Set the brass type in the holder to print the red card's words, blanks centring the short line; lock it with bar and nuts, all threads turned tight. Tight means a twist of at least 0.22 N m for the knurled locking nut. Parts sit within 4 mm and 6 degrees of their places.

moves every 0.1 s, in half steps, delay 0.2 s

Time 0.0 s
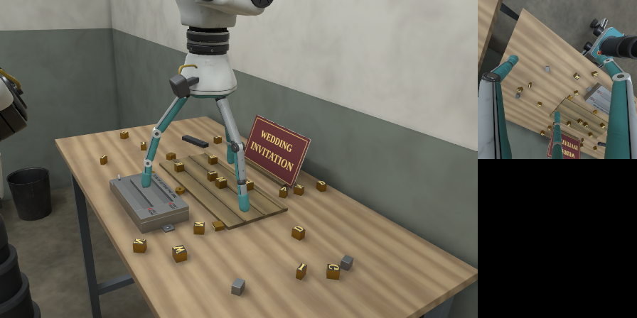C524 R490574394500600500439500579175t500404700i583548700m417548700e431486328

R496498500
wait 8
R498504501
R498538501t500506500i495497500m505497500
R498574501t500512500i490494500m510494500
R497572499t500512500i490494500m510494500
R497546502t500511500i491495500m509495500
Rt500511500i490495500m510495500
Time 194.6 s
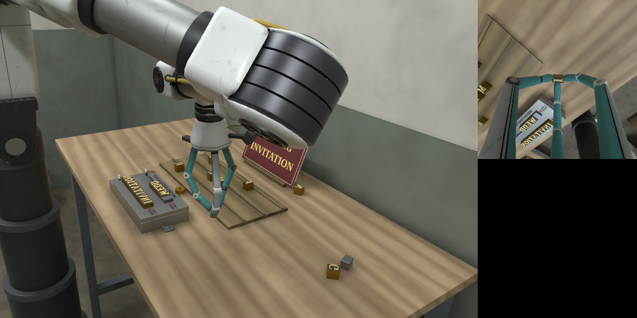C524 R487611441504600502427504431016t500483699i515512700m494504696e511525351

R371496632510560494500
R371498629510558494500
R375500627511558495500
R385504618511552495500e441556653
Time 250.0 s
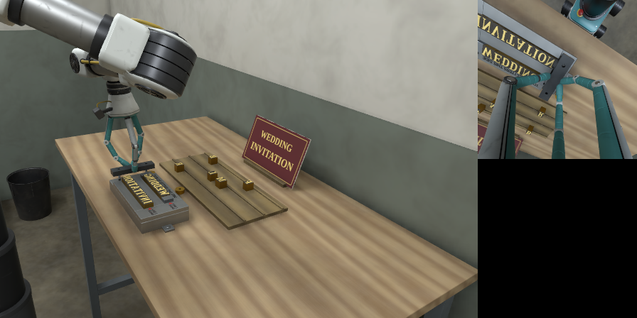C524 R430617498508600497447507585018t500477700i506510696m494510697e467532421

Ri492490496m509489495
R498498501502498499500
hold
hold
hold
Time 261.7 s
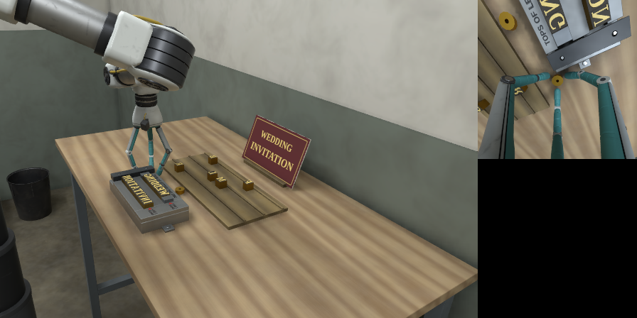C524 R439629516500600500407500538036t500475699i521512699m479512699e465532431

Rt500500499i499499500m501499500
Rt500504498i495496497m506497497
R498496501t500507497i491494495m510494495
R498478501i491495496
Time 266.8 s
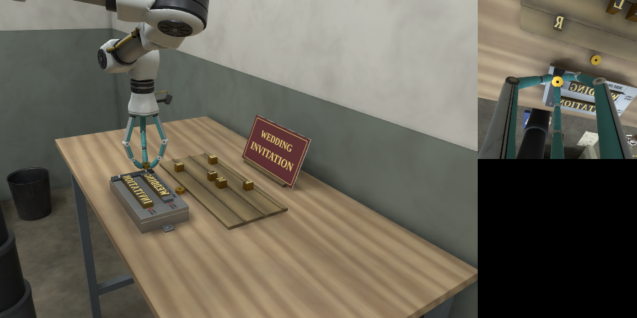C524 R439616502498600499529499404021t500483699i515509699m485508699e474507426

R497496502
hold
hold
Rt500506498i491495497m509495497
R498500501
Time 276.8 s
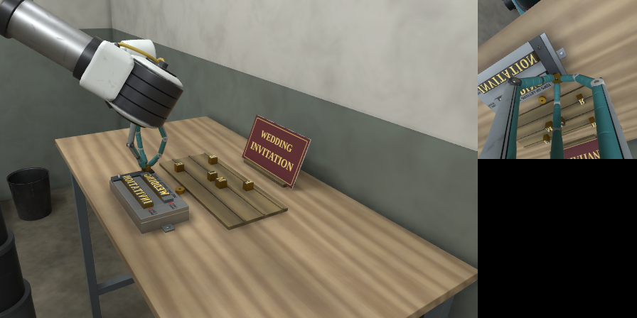C524 R440616502500600501553499585013t500486700i512508699m490505699e461544413

R496512498498656501500m490506504e455560488
R497512495500654500500t500500499e450560489
R497514495500654500500e446562489
R497514495500654500500e442562492
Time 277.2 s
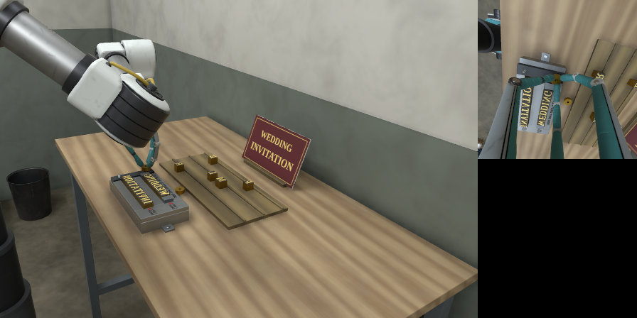C524 R440616502500600500598500517015t500486700i512507699m488506699e455553413

R497514495501654502500e437564495
R496514498501648502500e435560499
R495514496500610500500t500500501
Rm492503504
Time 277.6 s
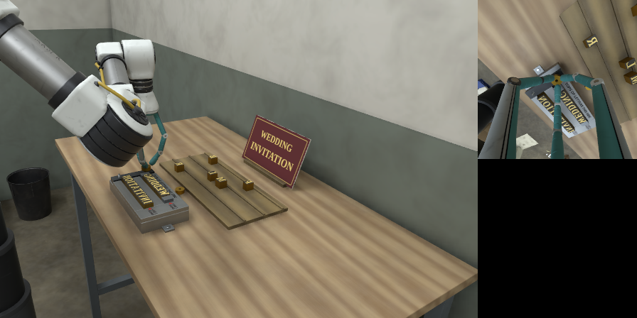C524 R440616502500600500580500440015t500486699i512507699m488508699e447562413

Rm491501504
Rm491501505
hold
Rm490500505
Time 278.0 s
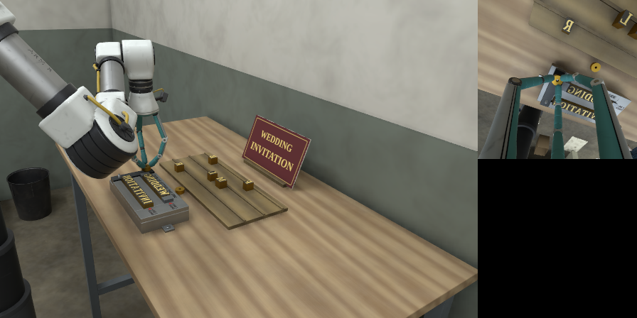C524 R439616502500600500544500410015t500486700i512507699m489509699e441567414

R497508499
R497502499
R497496499500478500500m489500504
R496496498500434500500
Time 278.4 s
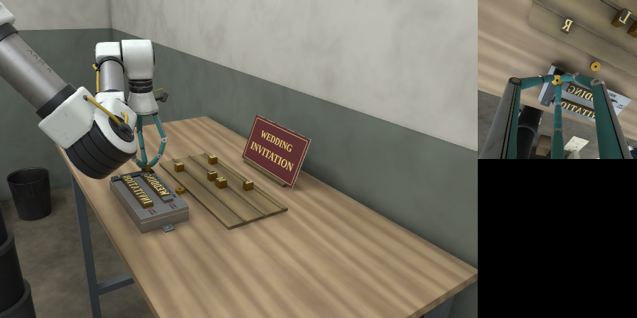C524 R439616502500600500544500410015t500486700i512507699m489508699e441567414

R496496498500392500500m490499503e551454484
R496496498500364500500m500499499
R499496498500354500500m507499497
R497498499500350500500m508499497
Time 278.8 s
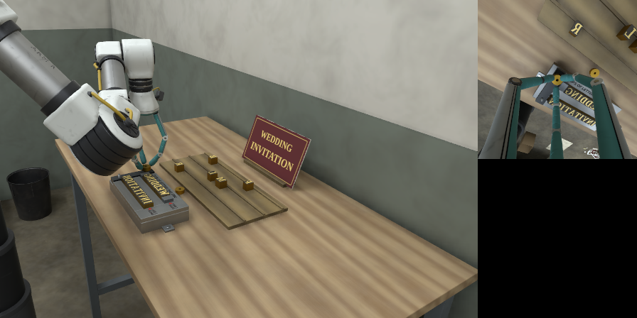C524 R439615502500600500566500425020t500486700i512507699m479508703e444564413

R497498499500350500500m506500498
R497498499500350500500m503500499e549440495
R498498501500350500500
R498498501500350500500
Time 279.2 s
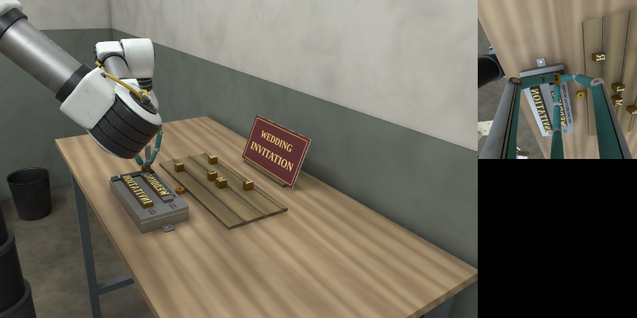C524 R439615502500600500600500496016t500486700i512507699m487507700e453555412

R497498499498350501500
R497498499498350501500
R497498499500348500500e533444503
R498498501500348500500
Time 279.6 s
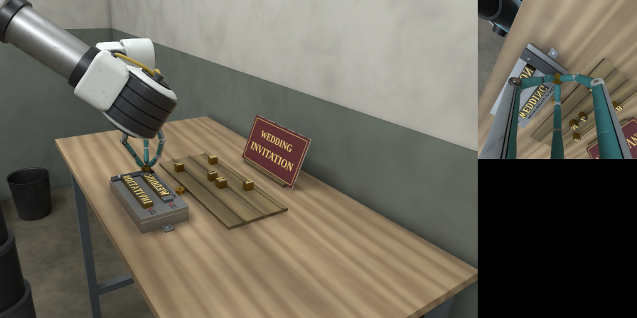C524 R439615502500600500571499570015t500486700i512507699m488507700e460546413

R498498501500348500500
R497498499500350500500
R497498499500350500500
R497498499500350500500
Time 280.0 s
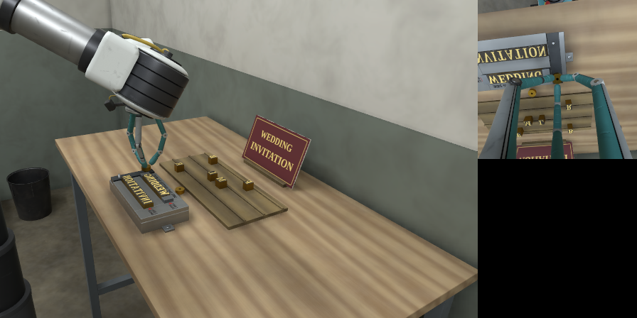C524 R440615502500600500496500600015t500486700i512507699m488507700e465538414

R497498499500348500500e522450512
R497498502500348500500
R497498502500348500500
R497498502500350500500
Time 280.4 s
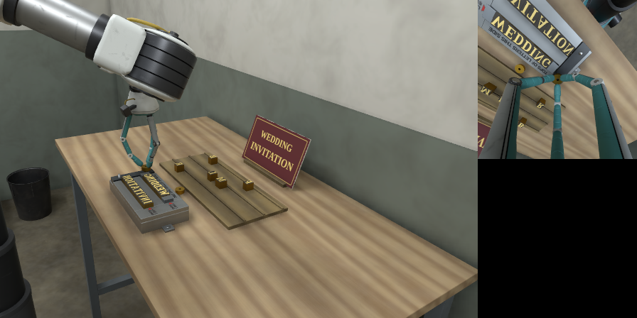C524 R439615501500600500424500565015t500486700i512507699m488507700e468531415

R497498499500350500500
R497498499500350500500
R497498499501348497500e513452513
R497498502502348499500
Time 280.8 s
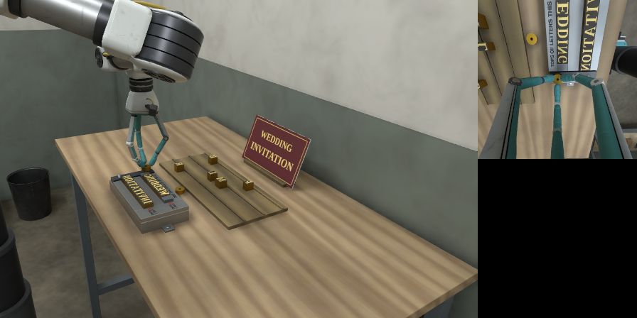C524 R439615502499600500401499488015t500486700i512507699m488507700e471524418

R498500501500348500500
R497502499500350500500
R497508499
R498512501500486500500
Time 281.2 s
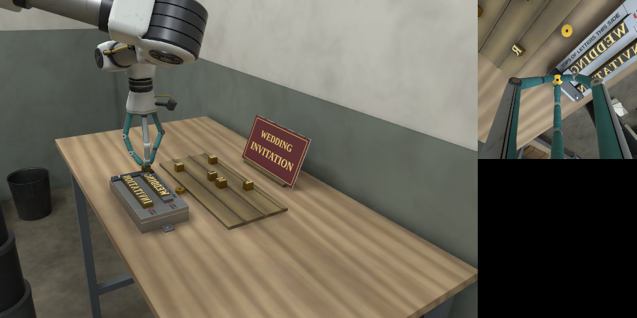C524 R439615502500600500442500418015t500486700i512507699m488507700e473516420

R497514499500572500500
R497512499500624500500
R497512499500646500500
R498510501500652500500m499498501e488548481
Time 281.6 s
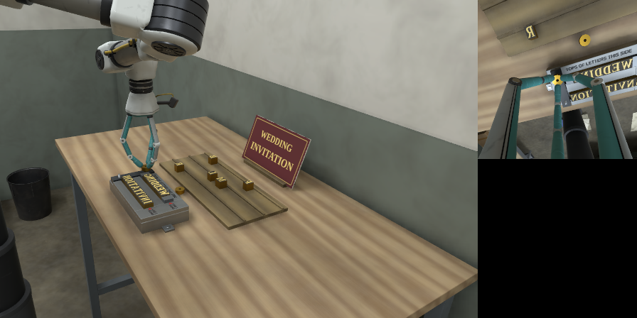C524 R439616502500600500467500405015t500486700i512506699m489509699e473515421

R498510501498654501500i499502501m498497501e487546483
R498510501498654501500e487546483
R498510501498654501500t500500499
R497510499500654500500i498503501m497496501
